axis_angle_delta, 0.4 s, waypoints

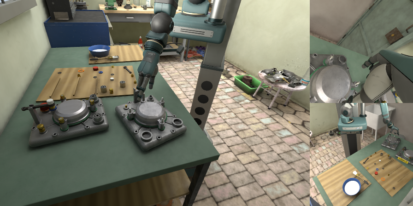R 104 540 938, 8 8 -99, 0 100 8, 62, tips 16 -5 124, 16 100 125, 6 43 74. Base. Camera -83 996 1251, 25 -77 -59, -94 -35 6

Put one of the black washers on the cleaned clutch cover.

position: 6.7 -2.9 -0.2; rotation: -0.07 0.09 -0.99 8.6; gripper: 3.2; thumb: 0.0 2.2 -1.7; index: 0.0 -2.2 -1.7; middle: 0.0 0.0 0.0
base: -0.1 0.0 0.0
